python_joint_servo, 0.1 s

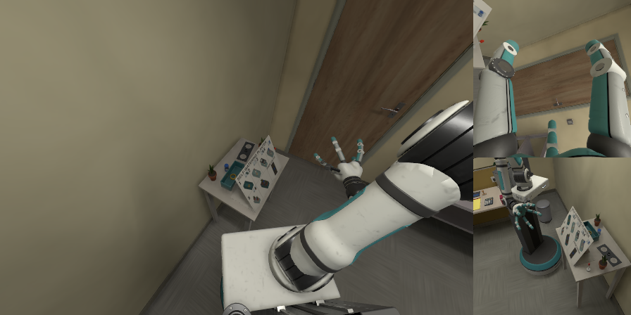R joints 66 16 145 124 75 -91, 431 -327 468, 98 -20 -7, -17 -94 29, 158, tips 0 -90 147, 85 -28 147, 53 73 147, -53 73 147, -85 -28 147. Torso joints 862. Base. Camera 16 176 1003, 63 -7 -77, -11 -99 0
arm.servo_j([1.143, 0.283, 2.531, 2.156, 1.311, -1.590])
arm.gripper.move(0.158)
arm.move_thumb(0.000, -0.090, 0.147)
arm.move_index(0.085, -0.028, 0.147)
arm.move_middle(0.053, 0.073, 0.147)
arm.move_ring(-0.053, 0.073, 0.147)
arm.move_little(-0.085, -0.028, 0.147)
torso.move(0.862)
base.move(0.000, 0.000, 0.000)

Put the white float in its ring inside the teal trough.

base.move(0.016, -0.057, 0.041)
